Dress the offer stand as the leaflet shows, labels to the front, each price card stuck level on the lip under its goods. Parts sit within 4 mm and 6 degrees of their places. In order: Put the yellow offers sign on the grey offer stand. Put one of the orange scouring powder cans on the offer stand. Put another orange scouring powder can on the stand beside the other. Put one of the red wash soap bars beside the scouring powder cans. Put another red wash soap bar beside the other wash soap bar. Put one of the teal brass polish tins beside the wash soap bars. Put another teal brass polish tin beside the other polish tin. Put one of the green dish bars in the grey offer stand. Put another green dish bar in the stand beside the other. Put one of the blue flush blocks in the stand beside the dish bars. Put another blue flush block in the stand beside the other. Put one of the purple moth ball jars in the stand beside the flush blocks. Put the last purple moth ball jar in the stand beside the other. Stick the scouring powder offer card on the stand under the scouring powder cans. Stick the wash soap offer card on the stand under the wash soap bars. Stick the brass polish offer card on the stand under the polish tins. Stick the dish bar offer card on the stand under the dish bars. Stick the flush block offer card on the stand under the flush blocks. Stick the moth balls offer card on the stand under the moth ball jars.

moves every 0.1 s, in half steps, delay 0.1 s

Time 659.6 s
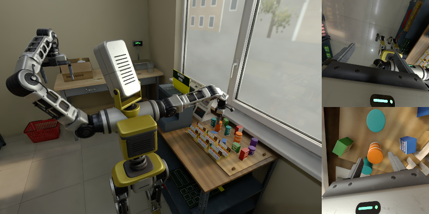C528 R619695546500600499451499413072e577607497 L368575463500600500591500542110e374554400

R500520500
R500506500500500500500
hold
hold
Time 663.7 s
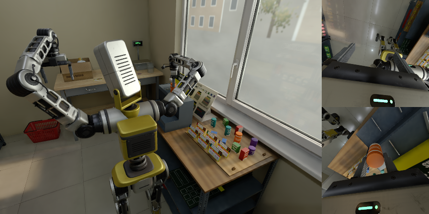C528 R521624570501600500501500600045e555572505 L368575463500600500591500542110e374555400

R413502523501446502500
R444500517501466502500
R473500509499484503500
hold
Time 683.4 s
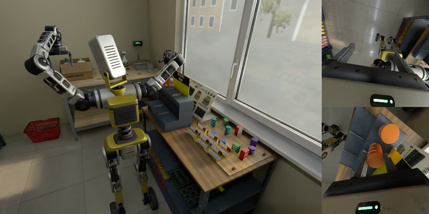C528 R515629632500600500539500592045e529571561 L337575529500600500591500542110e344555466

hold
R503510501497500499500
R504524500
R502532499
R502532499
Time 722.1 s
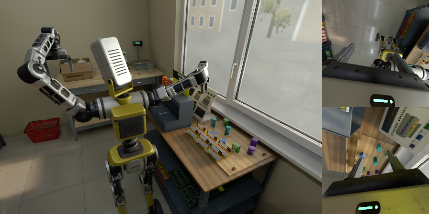C528 R590642572514599493551499586068e559585507 L351575498500600500591500542110e358555435

R554616478497478495500
R554614478497476495500
R554614478497478495500
R551608477497480495500
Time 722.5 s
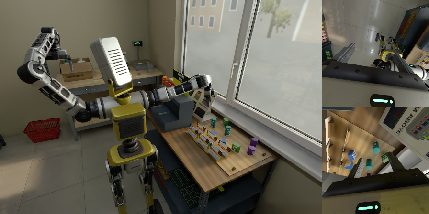C528 R601667567518598494535499593068e563592507 L351575498500600500591500542110e358555435

R546596480497480495500
R533572486498484496500
R522546491498490496500
R512520496
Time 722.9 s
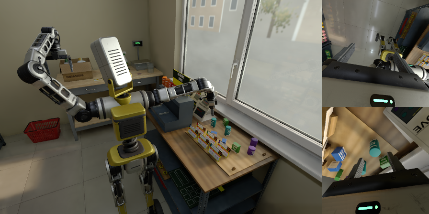C528 R610686563522597495523500597068e564600510 L352575498500600500591500542110e358555435

hold
hold
R503514496
R506532495
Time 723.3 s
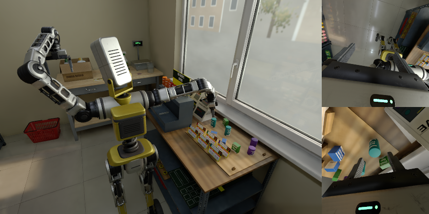C528 R611688563523597495522500598068e565601511 L351575498500600500591500542110e358555435

R509546496501500502500
R509552496
R509546496
R508536498502500499500
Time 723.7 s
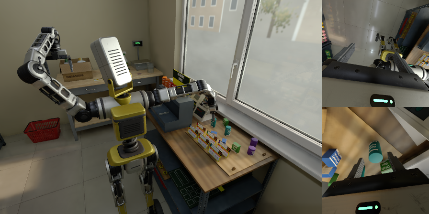C528 R613698562522597495522500598068e565605515 L351575498500600500591500542110e358555435

R504520500
hold
hold
R500498500500500500462
hold
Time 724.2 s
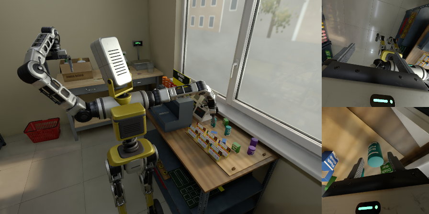C528 R614701562522597496522499598068e565607517 L351575498500600500591500542110e358555435

R500500500
hold
R499498498
R497482499e503496487
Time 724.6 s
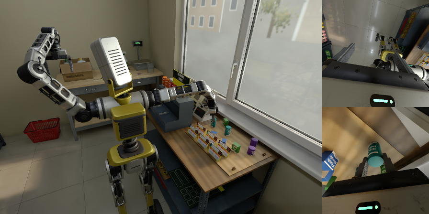C528 R614701562522597496522499598041e565607517 L351575498500600500591500542110e358555435

R497458499e502484477
R487428497e499466462
R475406495500498500500
R464388491
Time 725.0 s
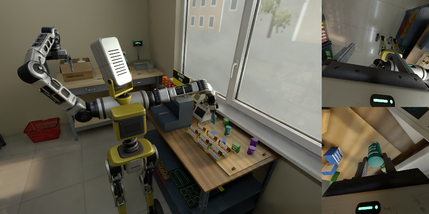C528 R612690561522597496522499598041e565603512 L352575498500600500591500542110e358555435

R455376491498496501500
R451372491
R451372491501496502500e476446452
R451372491501496502500e476454456
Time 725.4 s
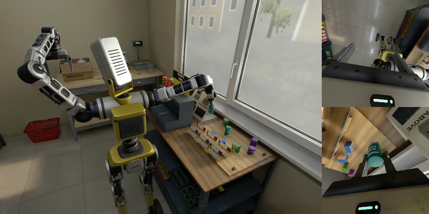C528 R602663559523597496519500598041e561589500 L351575498500600500591500542110e358555435

R451372491
R444378490498496501500e475464468
R429388488e489494463
R406418482499496503500e506526459
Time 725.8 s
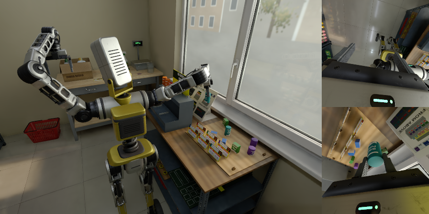C528 R590636557523597497516500599041e556580492 L351575498500600500591500542110e358555435

R386450481e504522462
R373478496500496500500e497500486
R371494519e497486517
R383504556499496503500e502482564
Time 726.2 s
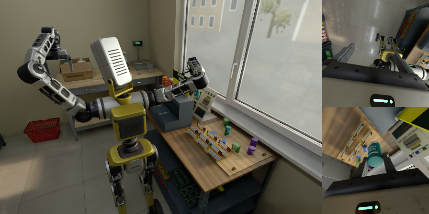C528 R565626555524597498513499599041e556582485 L351575498500600500591500542110e358555435

R398510586e505484600
R409520596499496503500e498480613
R418526592499496503500e491486607
R438524569502496504500
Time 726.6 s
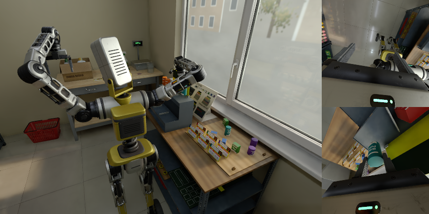C528 R544629572524597497511501599041e555577503 L352575498500600500591500542110e358555435

R460518545
R480508523
hold
hold
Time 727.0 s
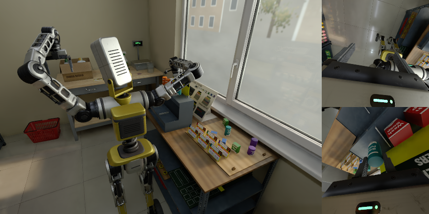C528 R537631581522597498509500600041e554577516 L351575498500600500591500542110e358555435

hold
R500512500499500498500
R500526500
R500532500499502498500
R501530502
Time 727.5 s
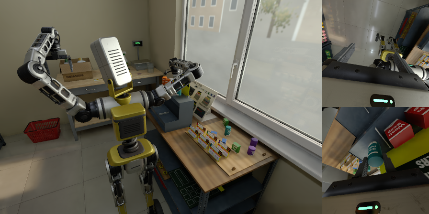C528 R537634581523597498509500600041e554578516 L351575498500600500591500542110e358555435

R501524502
R500516500499500498500
hold
hold
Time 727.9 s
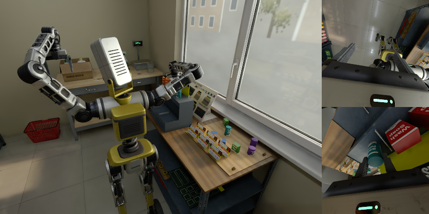C528 R537639581524597497510500599041e555579517 L351575498500600500591500542110e358555435

hold
R500504500500500500515
hold
hold
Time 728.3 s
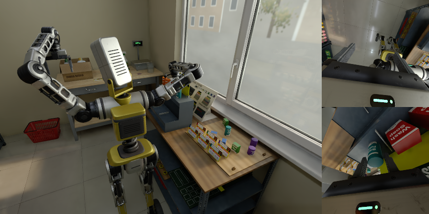C528 R537640581524597497510500599056e555579518 L351575498500600500591500542110e358555435

hold
R500498500
R500488500
R500476500
R500458500
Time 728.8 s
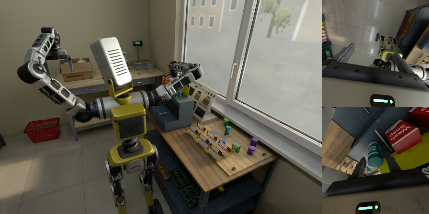C528 R537639581524597497510500599056e554579517 L351575498500600500591500542110e358555435

R499448498
R500454500
R500468500
R500484500
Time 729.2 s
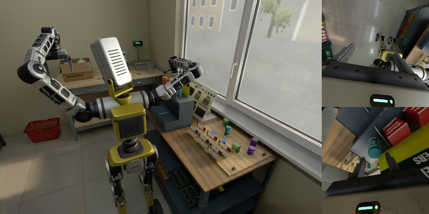C528 R537629581524597498510500599056e553577516 L351575498500600500591500542110e358555435

hold
hold
hold
B493500500
B481500500
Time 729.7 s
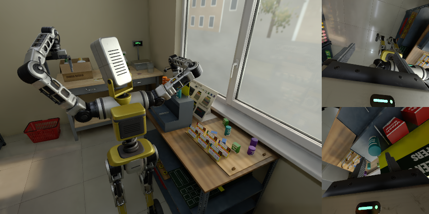C528 R537627581524597497510500599056e553576516 L351575498500600500591500542110e358555435

B467500500
B455500500
B446500500
B441500499
